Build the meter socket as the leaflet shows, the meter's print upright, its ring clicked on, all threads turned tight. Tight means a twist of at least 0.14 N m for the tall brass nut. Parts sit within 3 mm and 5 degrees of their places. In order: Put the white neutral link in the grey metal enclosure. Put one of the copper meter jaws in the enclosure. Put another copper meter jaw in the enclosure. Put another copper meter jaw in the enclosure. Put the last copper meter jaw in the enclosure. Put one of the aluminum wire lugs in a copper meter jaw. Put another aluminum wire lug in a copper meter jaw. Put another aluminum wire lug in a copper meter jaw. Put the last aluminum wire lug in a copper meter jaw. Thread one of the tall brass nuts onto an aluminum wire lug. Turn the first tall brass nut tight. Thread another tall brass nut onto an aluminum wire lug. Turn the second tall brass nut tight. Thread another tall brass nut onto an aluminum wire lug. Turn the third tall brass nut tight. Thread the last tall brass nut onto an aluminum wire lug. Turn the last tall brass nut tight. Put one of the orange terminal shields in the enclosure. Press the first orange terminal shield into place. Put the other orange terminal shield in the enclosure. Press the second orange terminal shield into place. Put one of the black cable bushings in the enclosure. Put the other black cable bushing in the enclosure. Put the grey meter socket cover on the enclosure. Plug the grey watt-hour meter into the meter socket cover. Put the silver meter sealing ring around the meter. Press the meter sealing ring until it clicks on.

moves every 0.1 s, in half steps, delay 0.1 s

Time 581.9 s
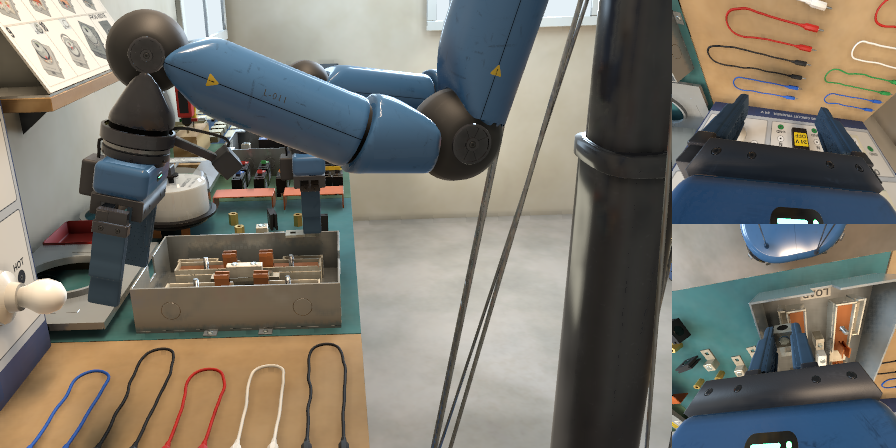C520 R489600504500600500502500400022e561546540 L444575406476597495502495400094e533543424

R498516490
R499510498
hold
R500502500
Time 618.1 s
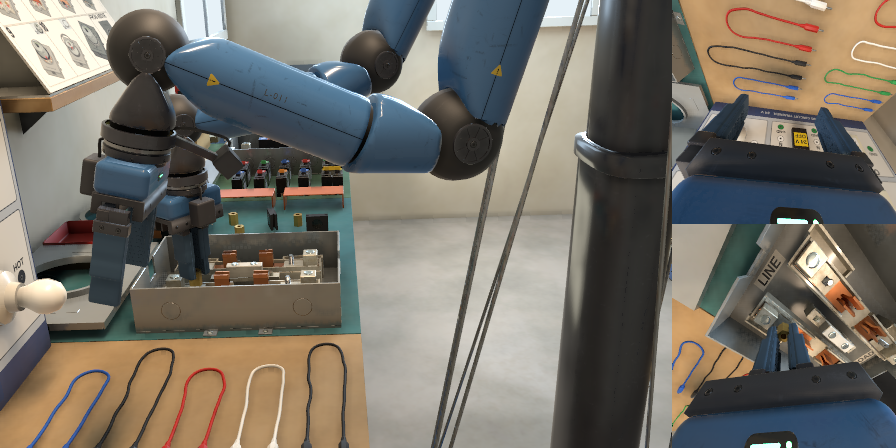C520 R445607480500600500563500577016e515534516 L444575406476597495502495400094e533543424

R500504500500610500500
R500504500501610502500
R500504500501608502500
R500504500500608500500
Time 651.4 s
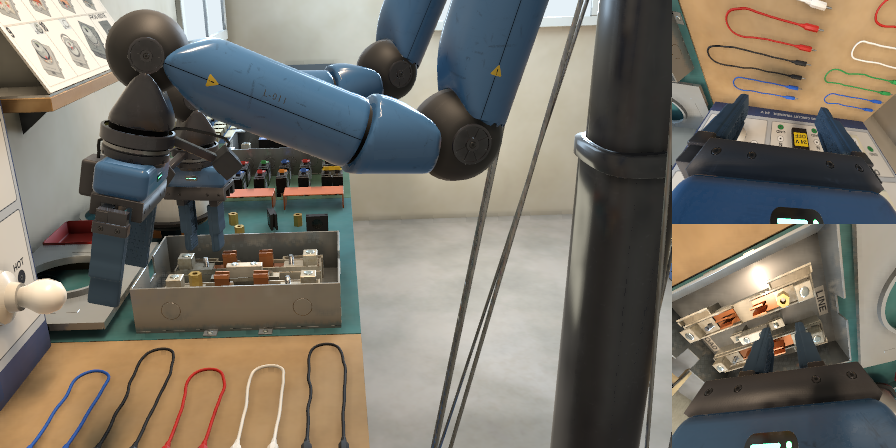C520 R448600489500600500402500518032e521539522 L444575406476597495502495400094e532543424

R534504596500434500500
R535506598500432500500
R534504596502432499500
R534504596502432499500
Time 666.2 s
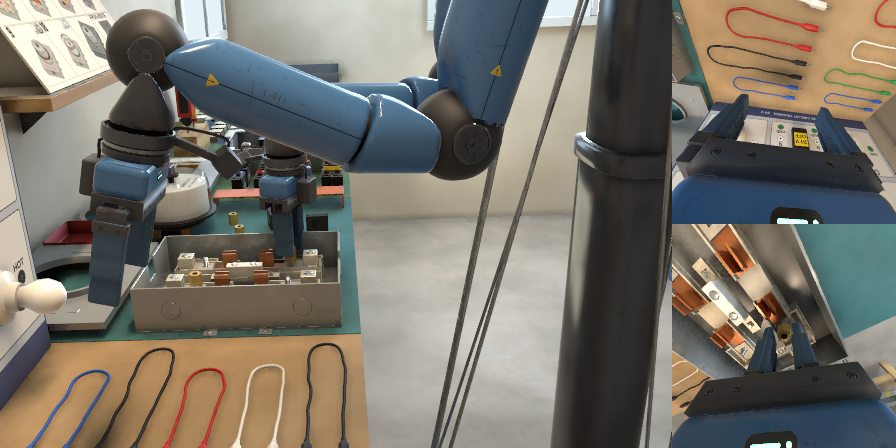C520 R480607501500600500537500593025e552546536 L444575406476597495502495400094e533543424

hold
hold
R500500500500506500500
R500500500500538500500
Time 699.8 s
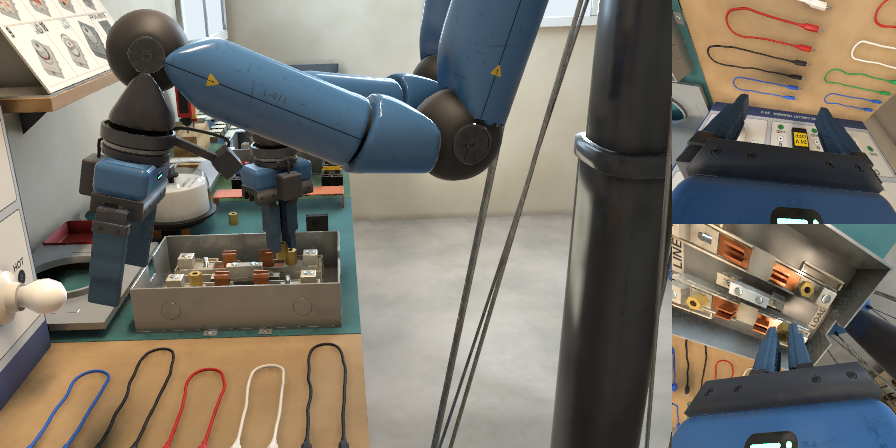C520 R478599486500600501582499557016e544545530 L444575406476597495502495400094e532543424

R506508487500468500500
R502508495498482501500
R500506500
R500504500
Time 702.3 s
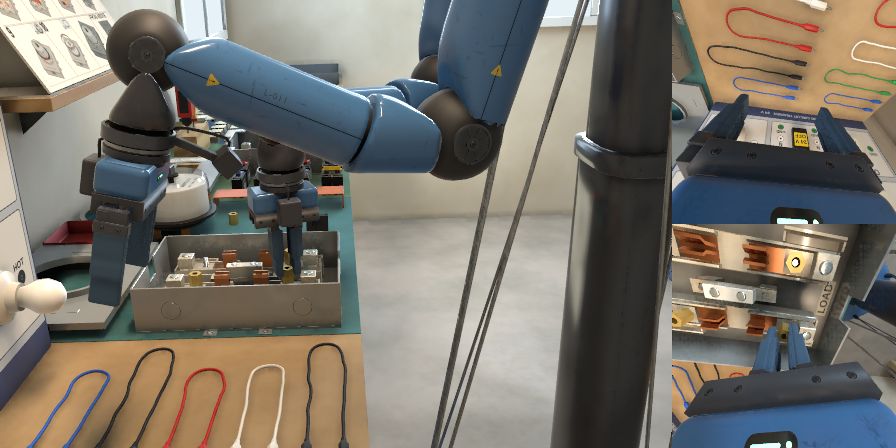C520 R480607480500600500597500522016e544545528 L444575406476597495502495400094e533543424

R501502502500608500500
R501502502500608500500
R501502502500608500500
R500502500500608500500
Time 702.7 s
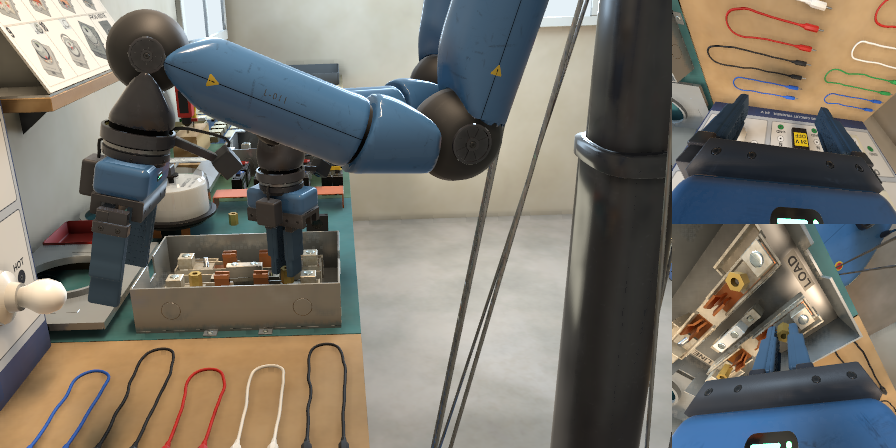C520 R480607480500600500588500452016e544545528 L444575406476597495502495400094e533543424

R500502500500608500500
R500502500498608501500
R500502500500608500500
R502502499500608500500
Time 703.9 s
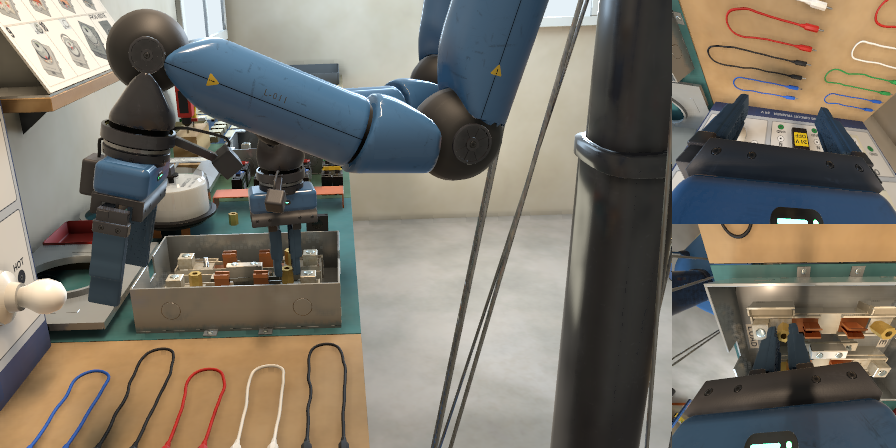C520 R480607480500600500400500492016e544545528 L444575406476597495502495400094e533543424

R500502500500592500500
R500500500500576500500
R499500498500556500500
R501498497500540500500
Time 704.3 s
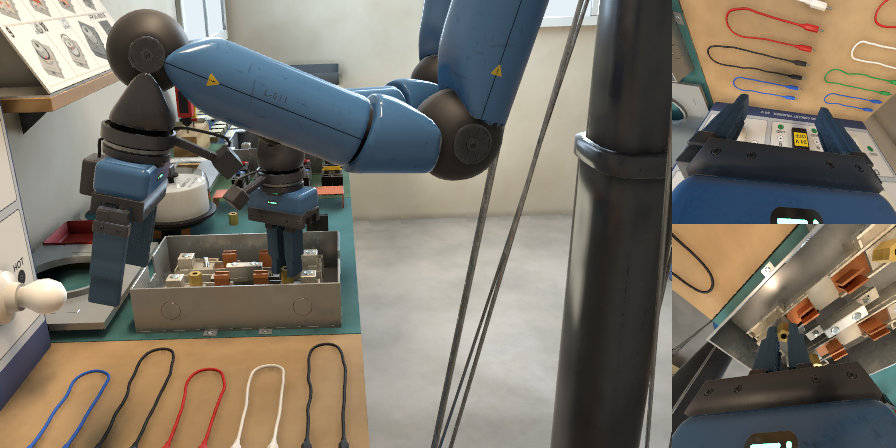C520 R480607480500600500413500550016e544545529 L444575406476597495502495400094e533543424

R499496498500522500500
hold
hold
R499498498500500500510
R499498498500500500509
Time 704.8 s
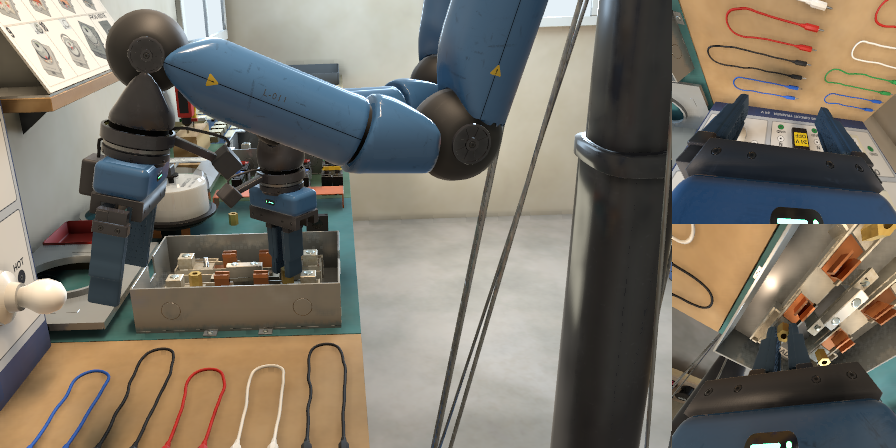C520 R480607480500600500424500565016e544545529 L444575406476597495502495400094e532543424

hold
hold
hold
hold
R503500501500494500500
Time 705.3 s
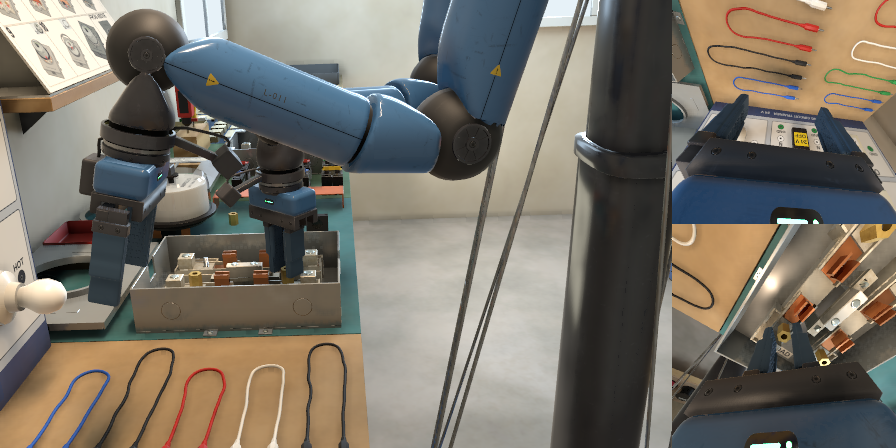C520 R480607480500600500424500565025e544545528 L444575406476597495502495400094e533543424

R503500501500462500500
R501500502500428500500
R500498500500406500500
R500498500500396500500
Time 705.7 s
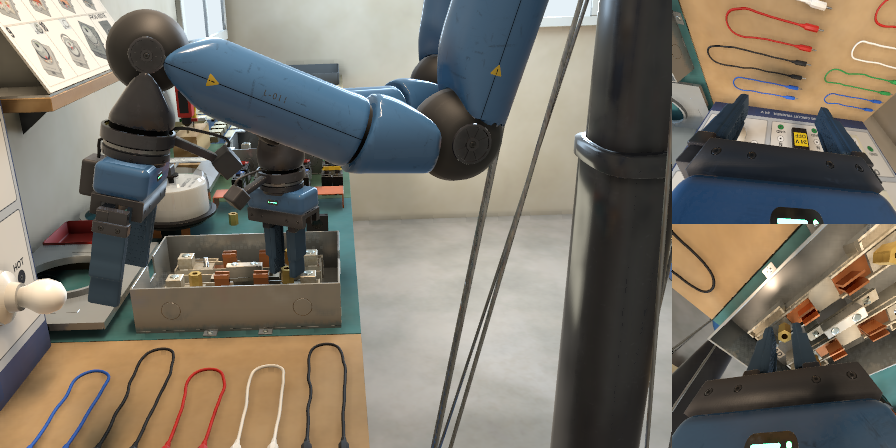C520 R480607480500600500409500541025e544545528 L444575406476597495502495400094e533543424

R500500500500394500500
R500500500500392500500
R500500500500392500500
R500500500500392500500
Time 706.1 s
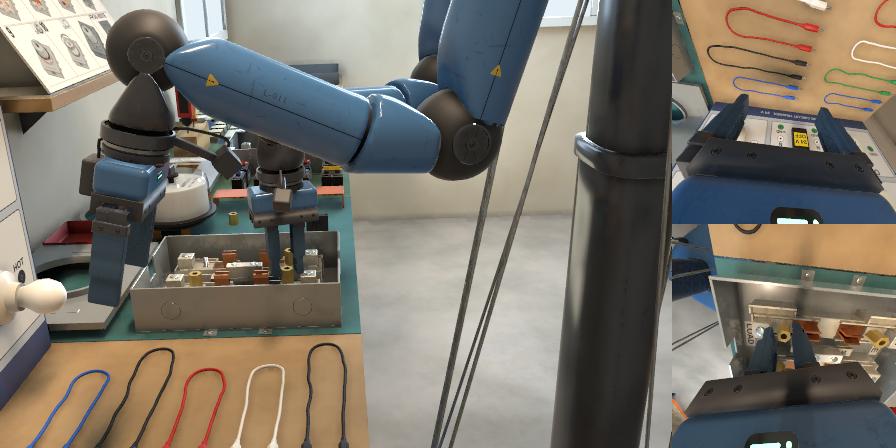C520 R480607480500600500404500472025e544545528 L444575406476597495502495400094e533543424

R501500502500392500500
R500498500500392500500
R500498500500392500500
R502500499500392500500
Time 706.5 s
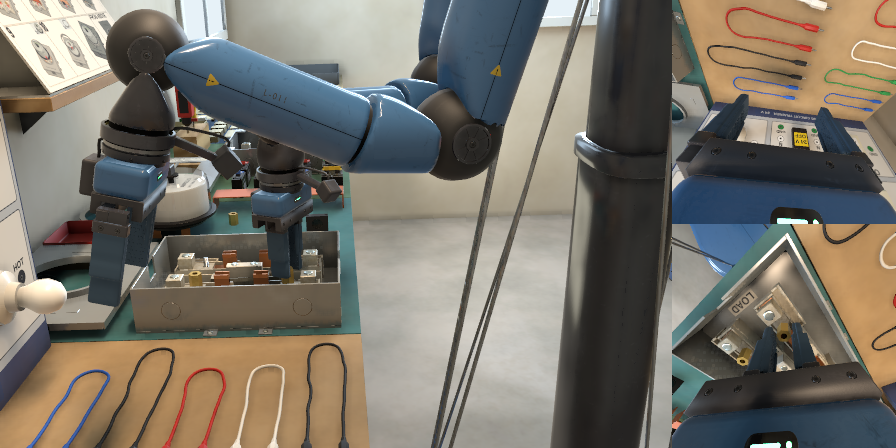C520 R480607480500600500456500410025e544545529 L444575406476597495502495400094e533543424

R502500499500392500500
R500500500500392500500
R500500500500392500500
R500500500500392500500
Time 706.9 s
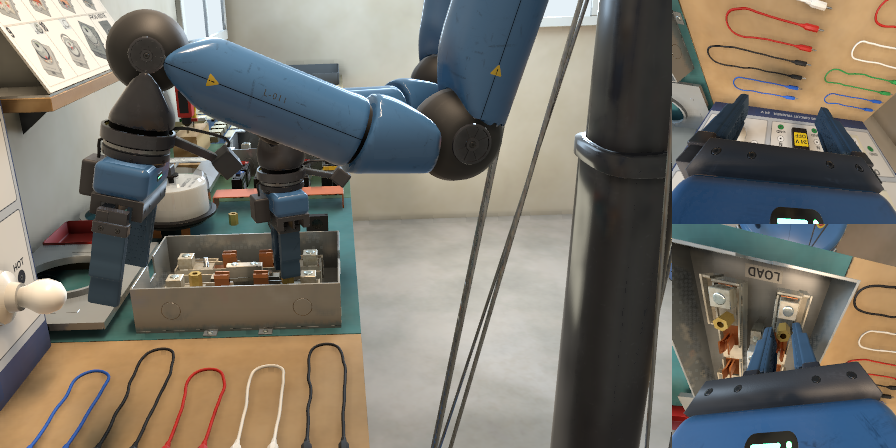C520 R480607480500600500546500411025e544545529 L444575406476597495502495400094e533543424

R500498500500392500500
R500498500500392500500
R500500500501392502500
R501500502501392502500
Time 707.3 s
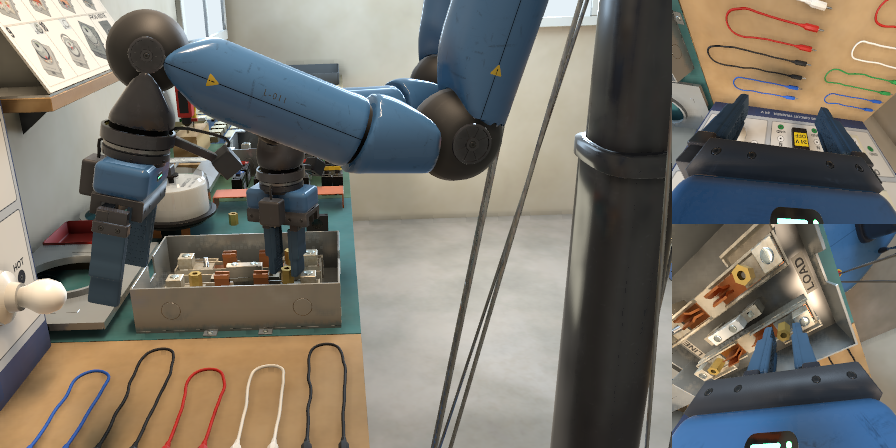C520 R480607480500600500597500474025e544545528 L444575406476597495502495400094e533543424

R501500502500392500500
R500500500500392500500
R500500500500392500500
R500498500500394500500
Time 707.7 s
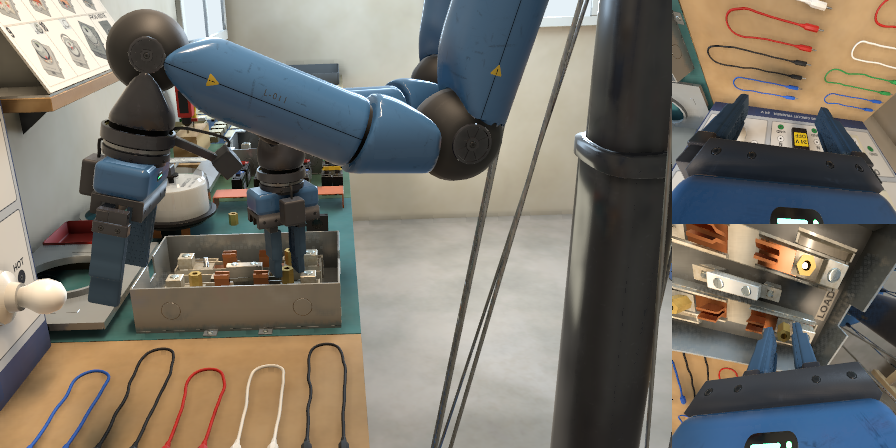C520 R480607480500600500584500554025e544545529 L444575406476597495502495400094e533543424

R500498500500402500500
R500500500500414500500
R500500500500448500500
hold
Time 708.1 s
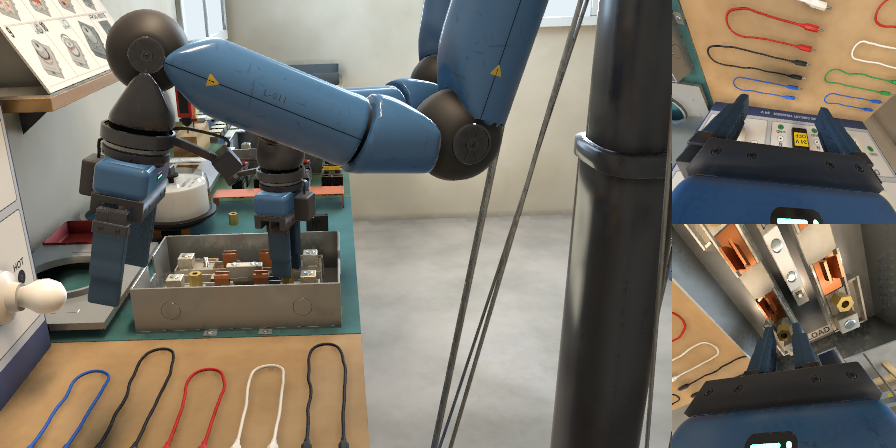C520 R480607480500600500526500597025e544545529 L444575406476597495502495400094e533543424

hold
R502500499500500500475
hold
hold
hold
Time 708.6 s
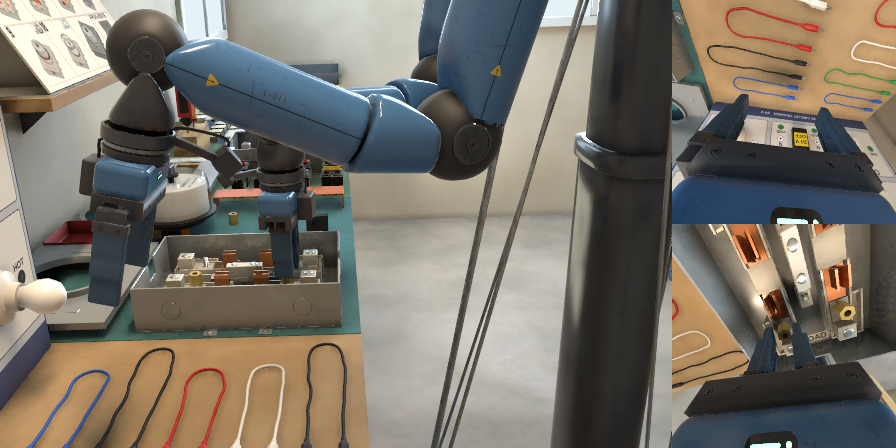C520 R480607480500600500518500598025e544545528 L444575406476597495502495400094e533543424

hold
hold
R500500500500506500500
R500500500500538500500
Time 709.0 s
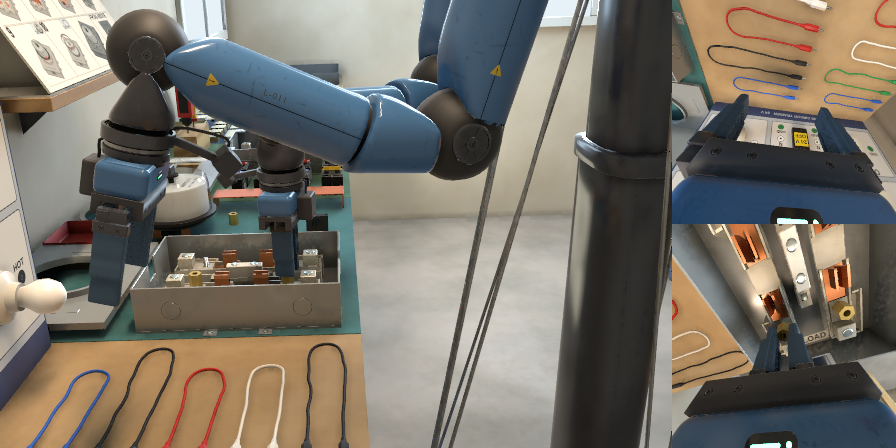C520 R481607480500600500518500598016e544545529 L444575406476597495502495400094e533543424

R500500500500572500500
R500500500500592500500
R500500500500604500500
R500500500500608500500
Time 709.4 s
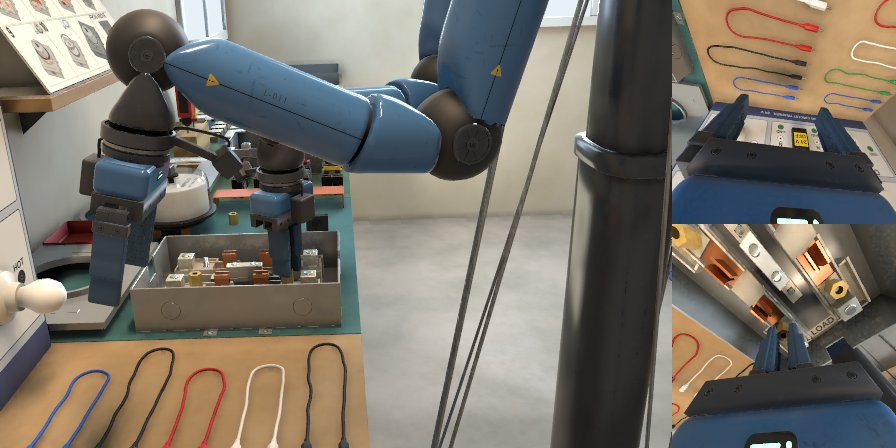C520 R481607480500600500561500579016e544545529 L444575406476597495502495400094e533543424

R500498500500608500500
R500498500500608500500
R500498500500608500500
R500498500500608500500
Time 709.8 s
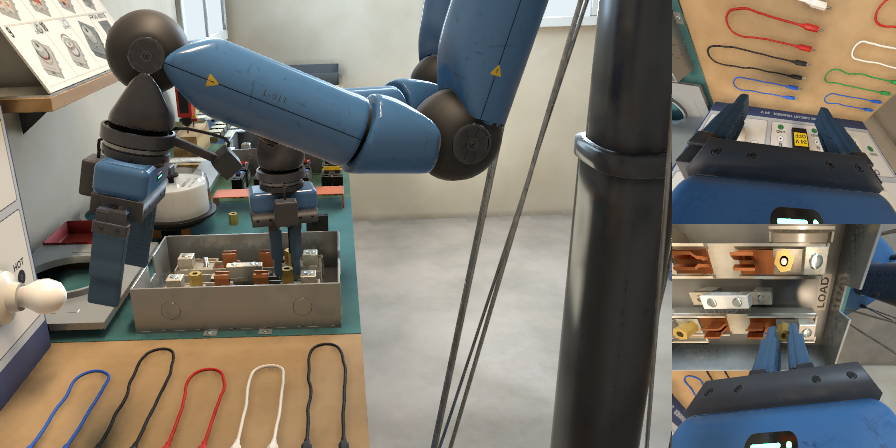C520 R480607480500600500598500519016e544545529 L444575406476597495502495400094e533543424

R500498500500608500500
R500498500500608500500
R502498499500608500500
R502498499500608500500
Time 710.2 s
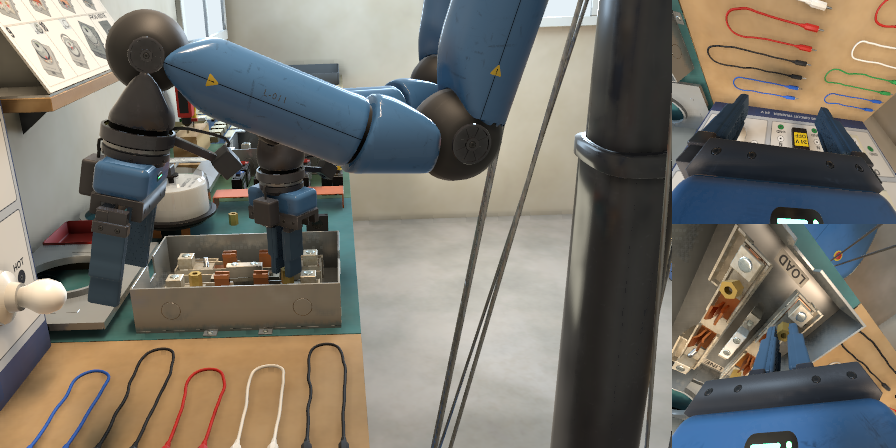C520 R480607480500600500580500440016e544545529 L444575406476597495502495400094e532543424

R502498499500608500500
R502498499500608500500
R502498499500608500500
R502498499500608500500
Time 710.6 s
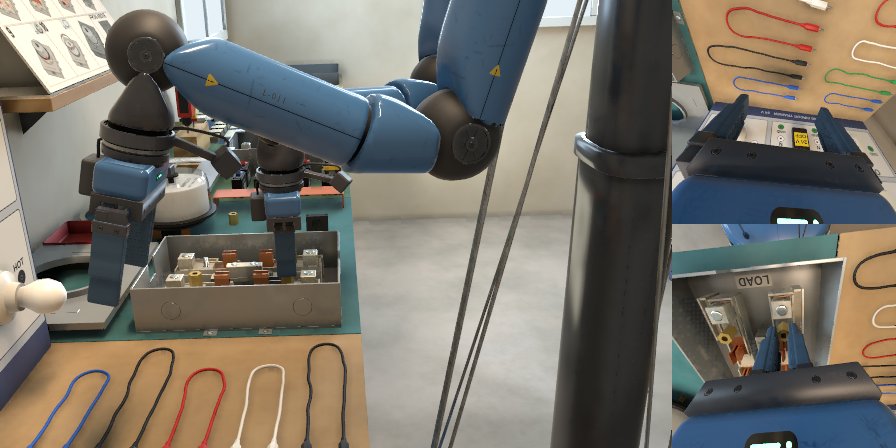C520 R480607480500600500499500400016e544545529 L444575406476597495502495400094e532543424

R502498499500608500500
R502498499500608500500
R502498499500608500500
R502498499500608500500
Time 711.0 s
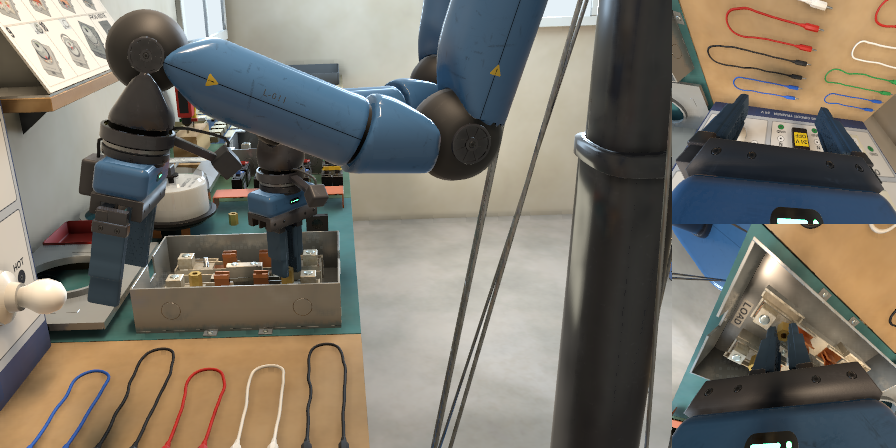C520 R480607480500600500426500433016e544545528 L444575406476597495502495400094e532543424

R501498497500608500500
R501498497498608501500
R501498497498606501500
R501498497500598500500
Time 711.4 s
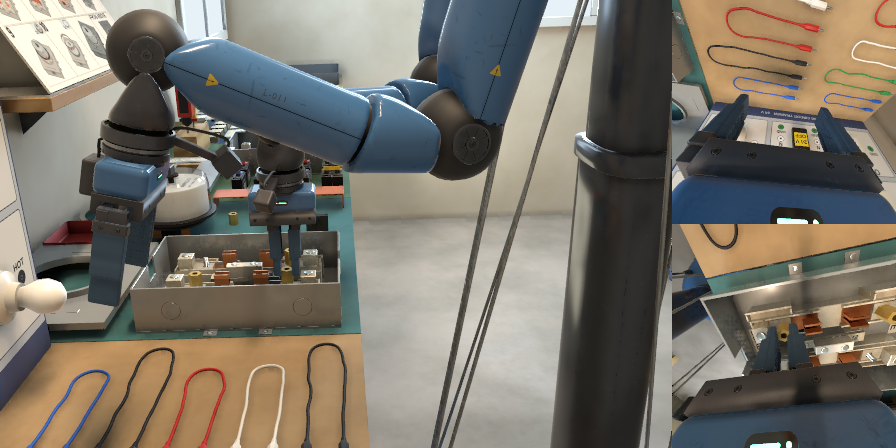C520 R480607480500600500400500499016e544545529 L444575406476597495502495400094e533543424

R501498497500586500500
R499498498500550500500
R499498498500516500500
hold
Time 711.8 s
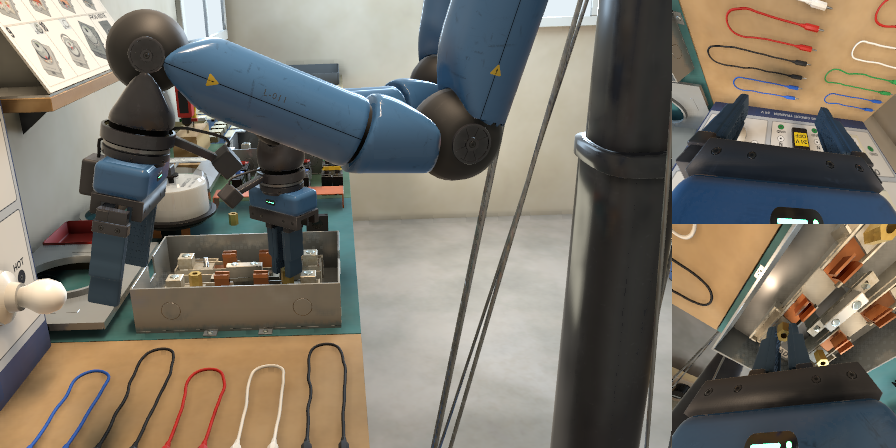C520 R480607480500600500423500564016e544545528 L444575406476597495502495400094e533543424

hold
R499498498500500500510
R499498498500500500509
hold
hold
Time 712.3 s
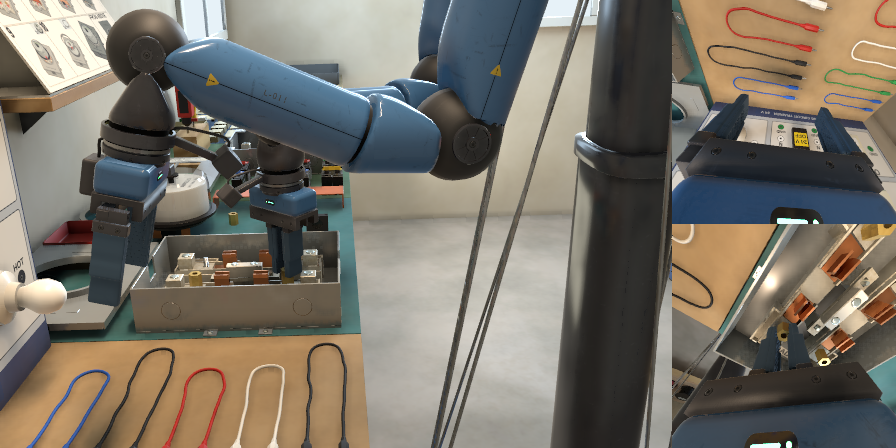C520 R480607480500600500424500565017e544545528 L444575406476597495502495400094e533543424

R502498499500492500500
R503500501500462500500
R501500502500428500500
R501500502500406500500
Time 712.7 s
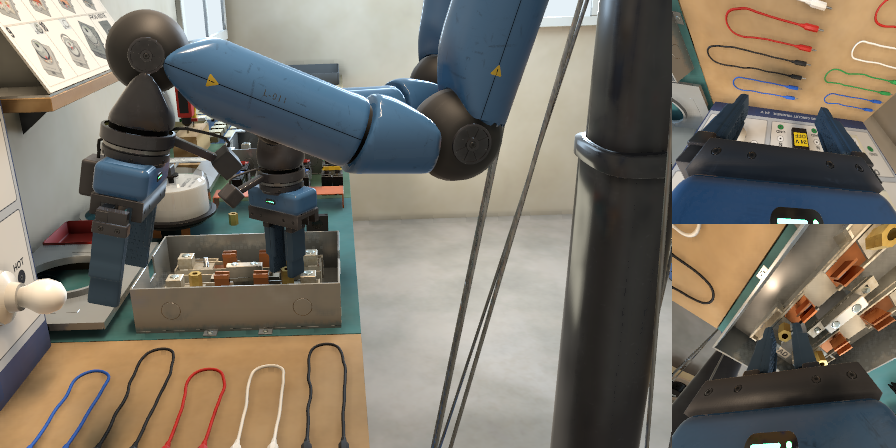C520 R480607480500600500416500555025e544545528 L444575406476597495502495400094e533543424

R500500500500396500500
R500500500500394500500
R500498500500392500500
R500498500500392500500
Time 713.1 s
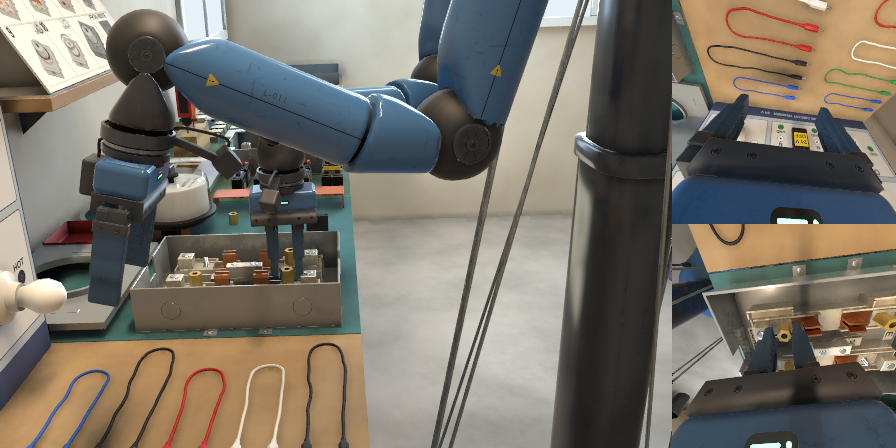C520 R480607480500600500402500482025e544545528 L444575406476597495502495400094e533543424

R500500500500392500500
R500500500500392500500
R500500500500392500500
R500500500500392500500
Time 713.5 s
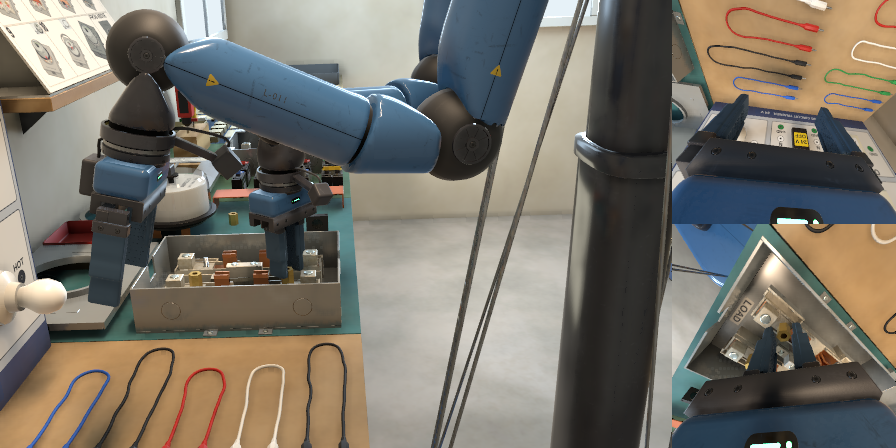C520 R480607480500600500447500415025e544545529 L444575406476597495502495400094e533543424

R500500500500392500500
R500498500500392500500
R500498500500392500500
R500500500500392500500
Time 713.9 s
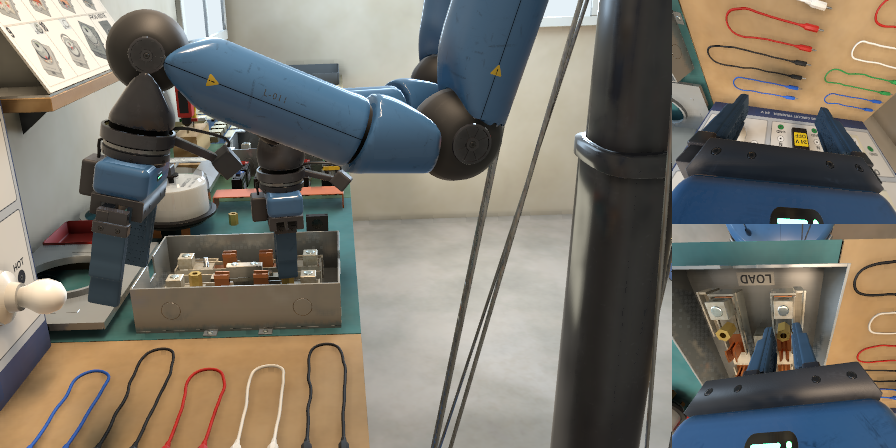C520 R480607480500600500527500404025e544545529 L444575406476597495502495400094e533543424

R500500500500392500500
R500500500500392500500
R501500502501392502500
R501498502501392502500
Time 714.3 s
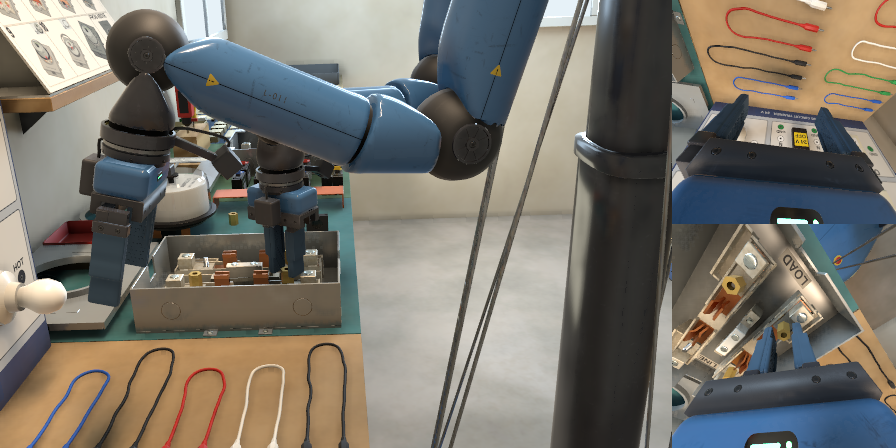C520 R480607480500600499584500446025e544545528 L444575406476597495502495400094e533543424

R502498499502392499500
R501500497502392499500
R500500500500392500500
R500500500500392500500
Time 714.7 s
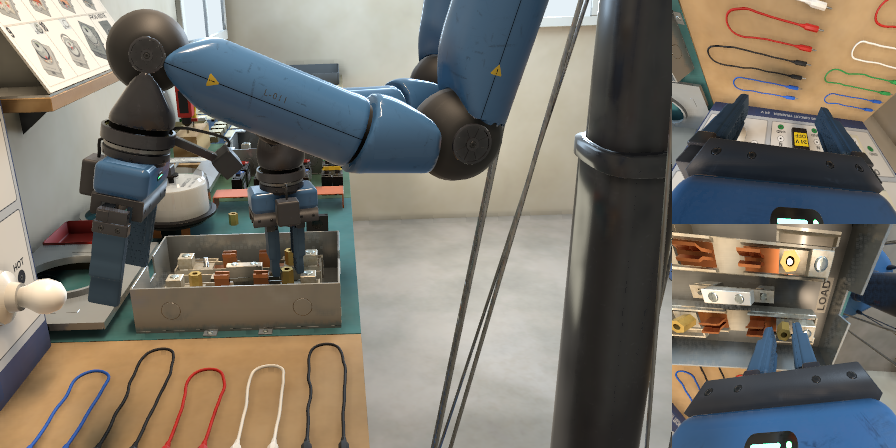C520 R480607480500600500593500536025e544545528 L444575406476597495502495400094e533543424

R500500500500394500500
R500500500500402500500
R501500502500416500500
R501498502500448500500
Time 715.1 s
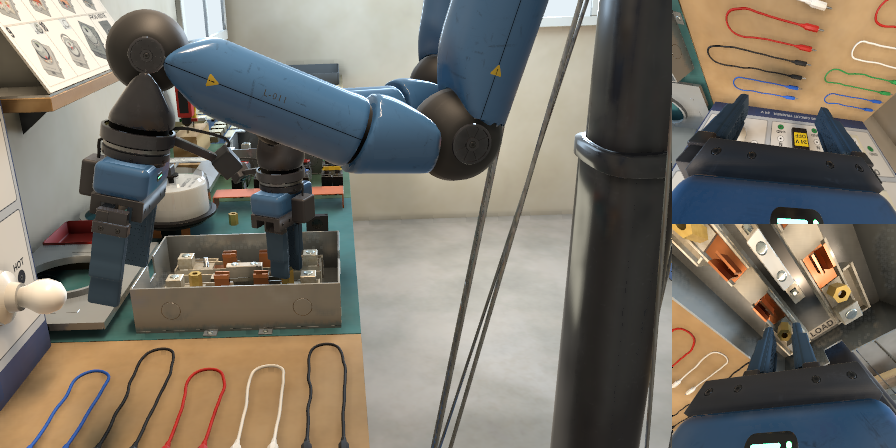C520 R480607480500600500540500592025e544545528 L444575406476597495502495400094e533543424

hold
hold
R500500500500500500475
hold
hold
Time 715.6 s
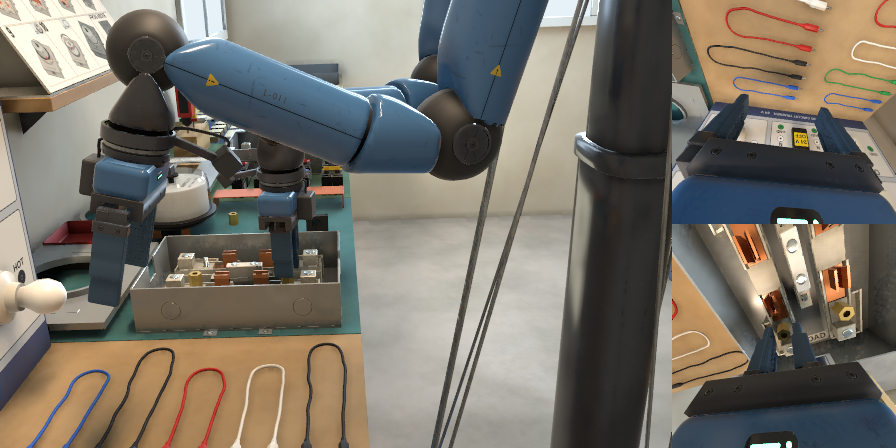C520 R480607480500600500517500598025e544545528 L444575406476597495502495400094e533543424

hold
hold
hold
R502500499500508500500
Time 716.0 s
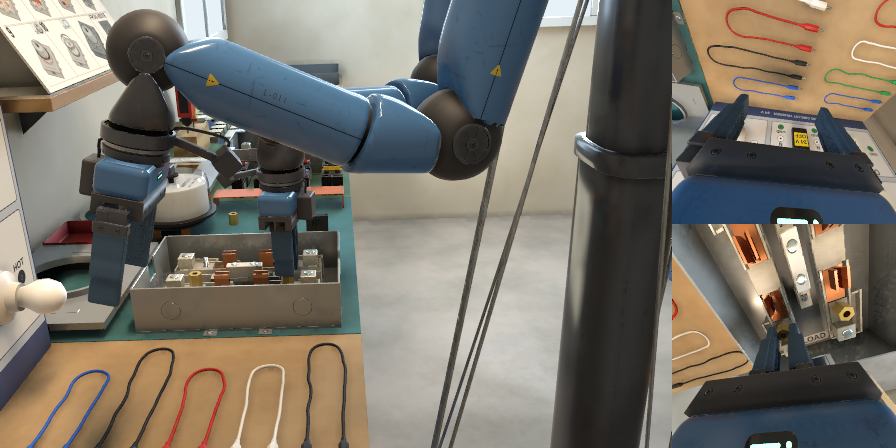C520 R480607480500600500518500598016e544545528 L444575406476597495502495400094e533543424

R502500499500538500500
R502500499500572500500
R502500499500594500500
R500500500500602500500
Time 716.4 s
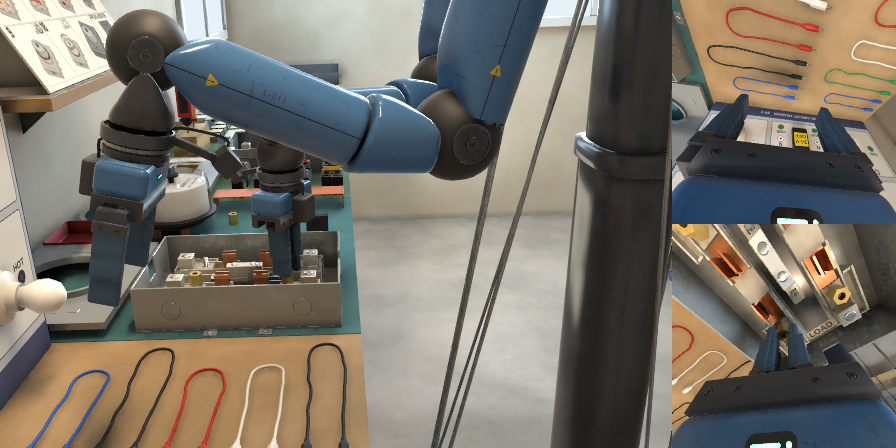C520 R480607480500600500553500585016e544545528 L444575406476597495502495400094e532543424

R500500500500606500500
R500500500500608500500
R500500500500608500500
R502500499500608500500
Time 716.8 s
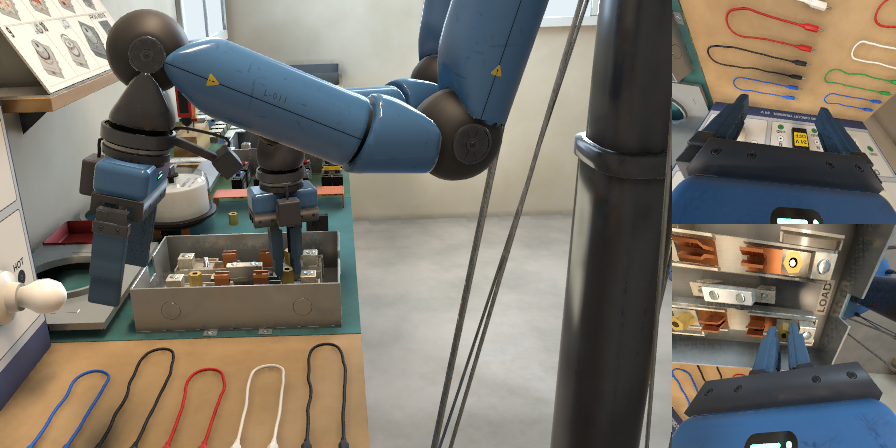C520 R480607480500600500596500529016e544545528 L444575406476597495502495400094e533543424

R502500499500608500500
R502500499500608500500
R500498500500608500500
R500498500500608500500
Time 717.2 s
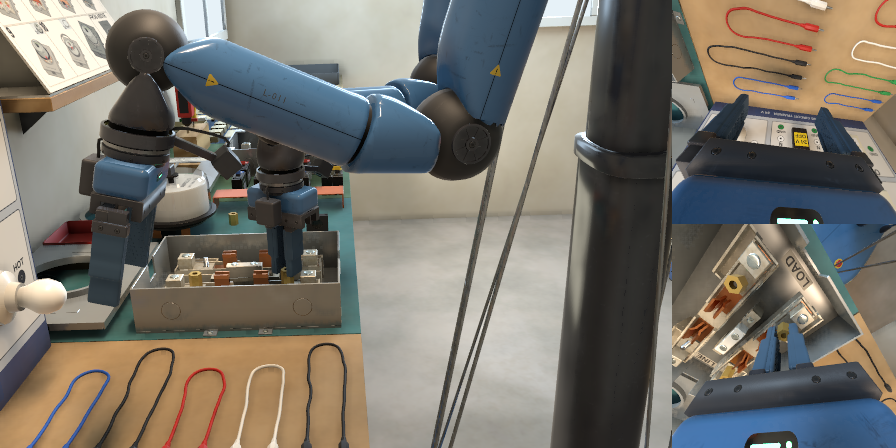C520 R480607480500600500580500440016e544545528 L444575406476597495502495400094e533543424

R500498500500608500500
R500498500500608500500
R500498500500608500500
R500498500500608500500
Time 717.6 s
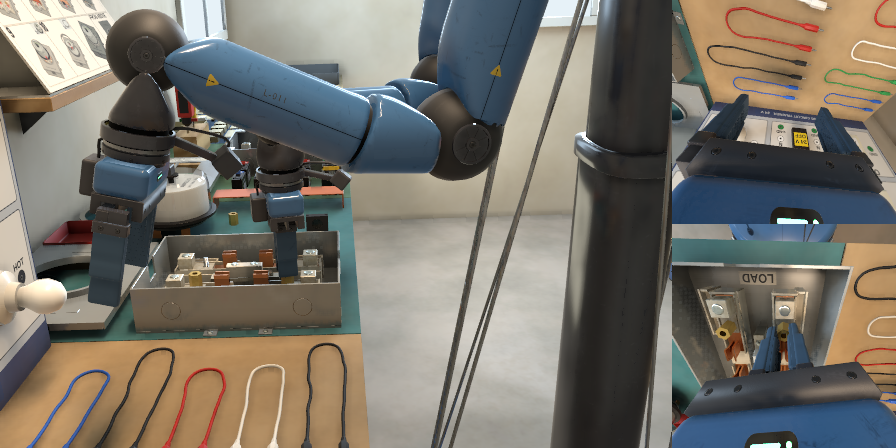C520 R480607480500600500510500401016e544545528 L444575406476597495502495400094e533543424

R500498500501608502500
R500498500500608500500
R500498500500608500500
R500498500500608500500
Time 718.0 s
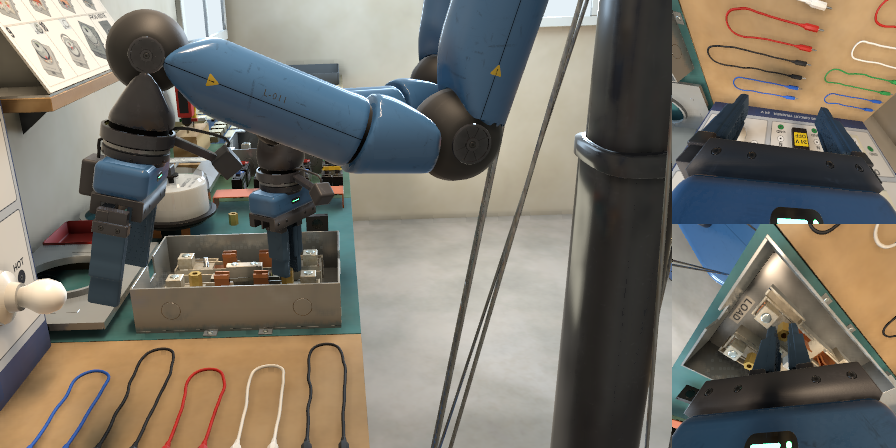C520 R480607480500600500434500425016e544545528 L444575406476597495502495400094e533543424

R500498500500608500500
R500498500500608500500
R500498500500608500500
R500498500500608500500
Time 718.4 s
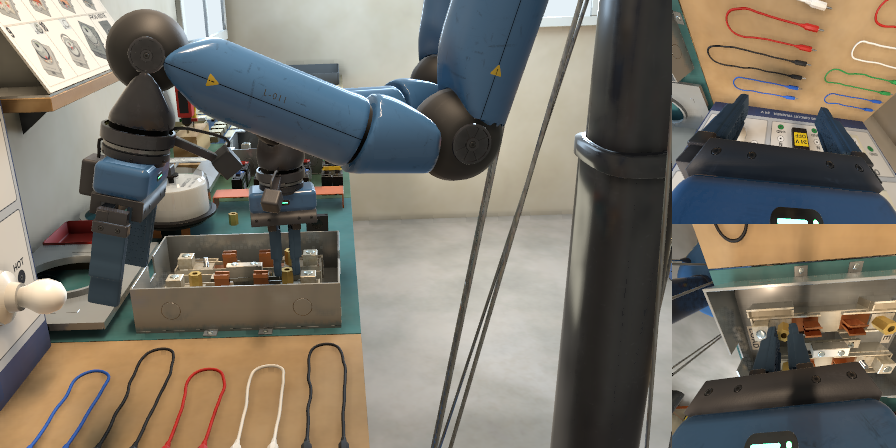C520 R480607480500600500400500499016e544545529 L444575406476597495502495400094e533543424

R500498500500600500500
R500498500500586500500
R502498499500550500500
R502498499500516500500
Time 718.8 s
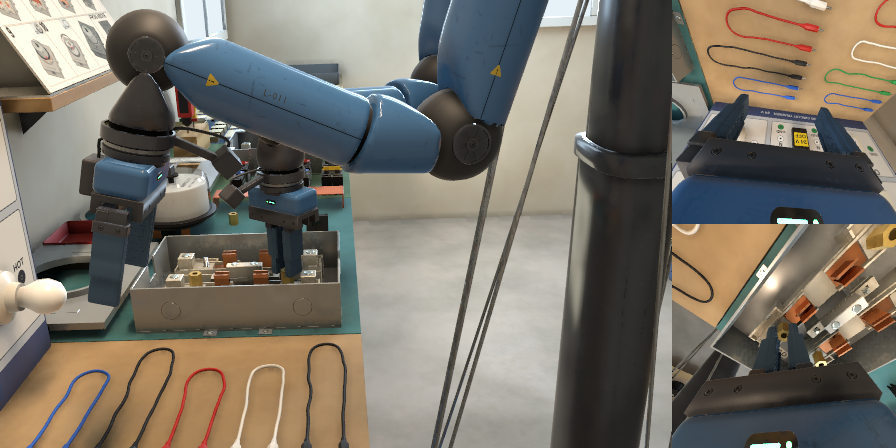C520 R480607480500600500422500563016e544545529 L444575406476597495502495400094e533543424

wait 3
R500498500500500500510
R500498500500500500509
hold
hold
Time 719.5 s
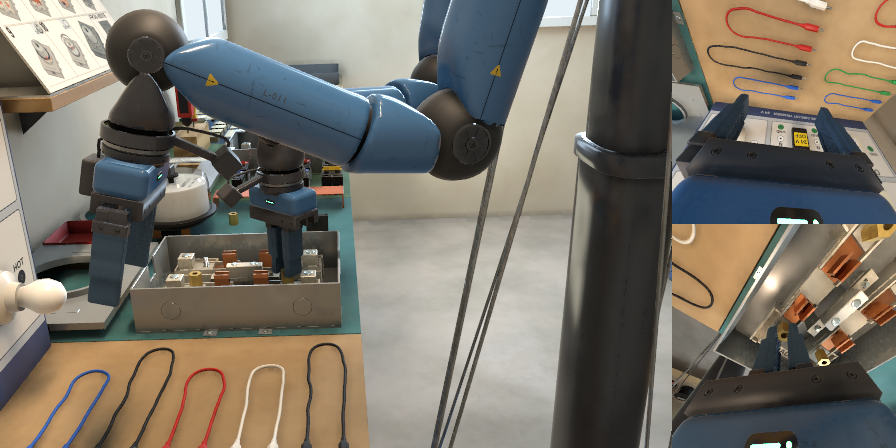C520 R480607480500600500424500565016e544545529 L444575406476597495502495400094e533543424

R502500499500494500500
R500500500500462500500
R500500500500428500500
R500498500500408500500
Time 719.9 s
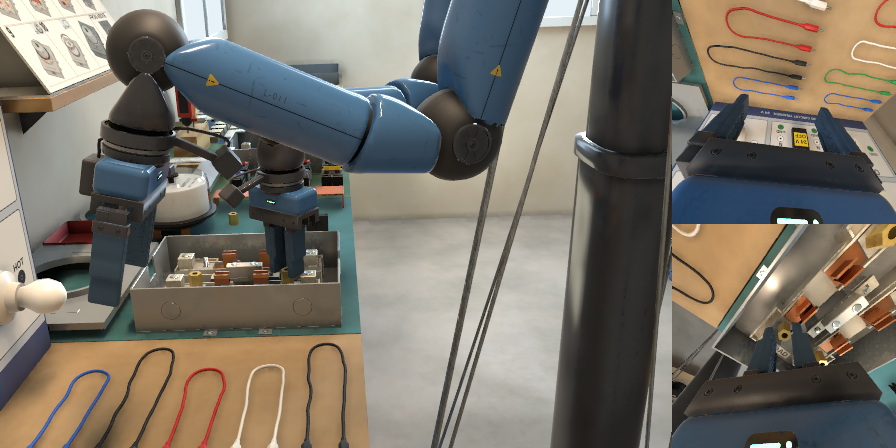C520 R480607480500600500420500560025e544545529 L444575406476597495502495400094e533543424

R500498500500398500500
R500500500500392500500
R501500502500392500500
R501500502500392500500
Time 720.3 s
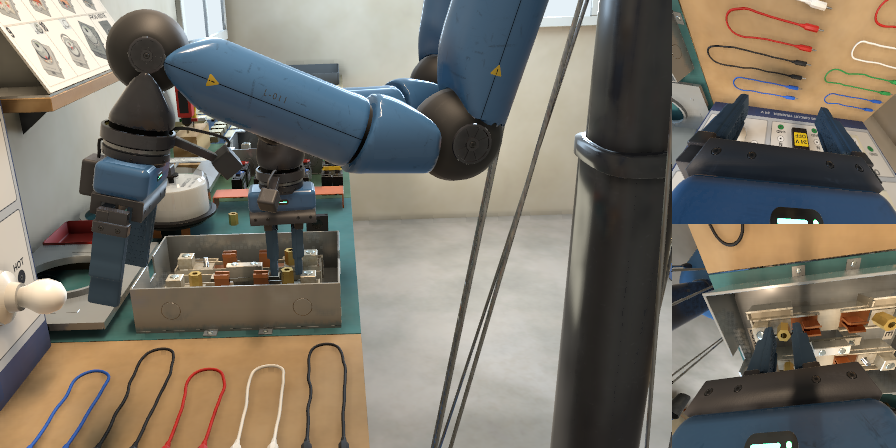C520 R480607480500600500400500492025e544545528 L444575406476597495502495400094e533543424

R502500499500392500500
R502500499500392500500
R500500500500392500500
R500498500500392500500
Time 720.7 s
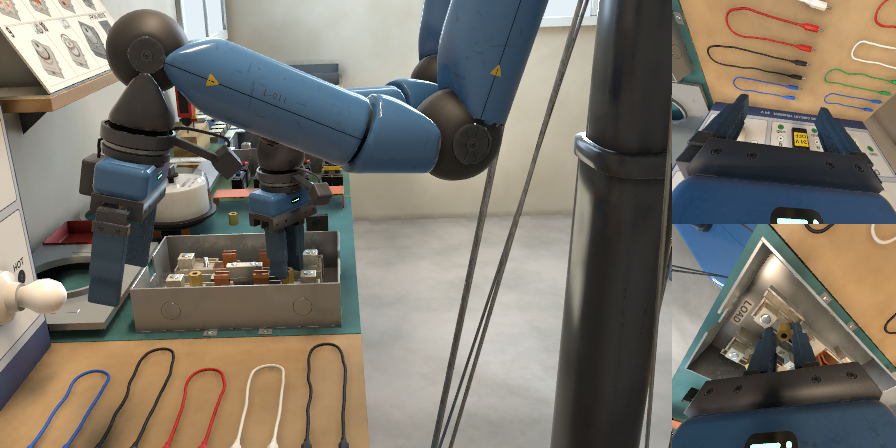C520 R481607480500600500447500415025e544545529 L444575406476597495502495400094e533543424

R500498500500392500500
R500500500500392500500
R500500500500392500500
R500500500500392500500
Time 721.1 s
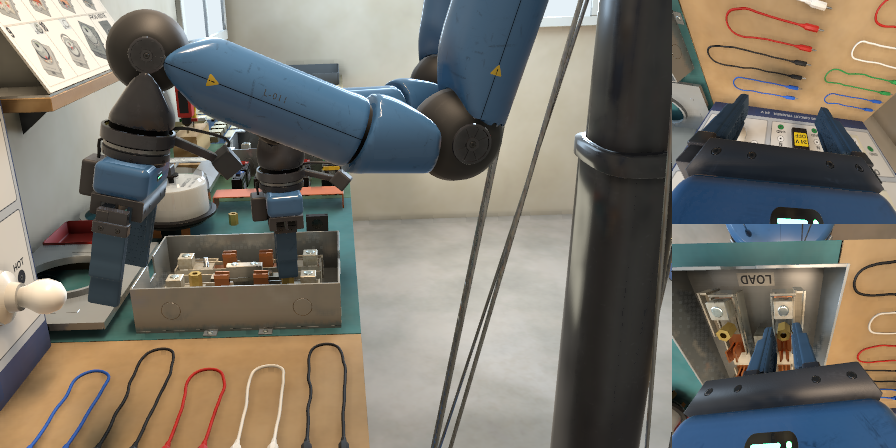C520 R480607480500600500527500404025e544545528 L444575406476597495502495400094e533543424

R500500500500392500500
R500500500501392502500
R500498500501392502500
R501498502500392500500
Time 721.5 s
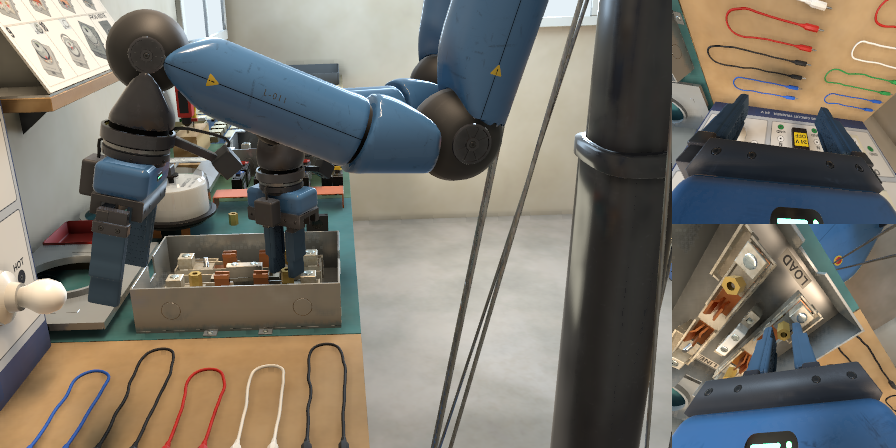C520 R480607480500600500589500455025e544545528 L444575406476597495502495400094e533543424

R500500500500392500500
R500500500500392500500
R500500500500392500500
R500500500500392500500
